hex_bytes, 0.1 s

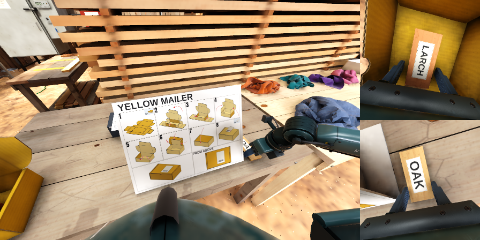R 303 433 288, -9 95 30, 97 1 26, 54. L -560 431 66, -19 98 -9, -41 1 91, 74. Base. Camera 449, 0 66 75, 100 0 0

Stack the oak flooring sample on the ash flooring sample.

8C38867C67FE7EE8A39778297FC74480080080052D800800800
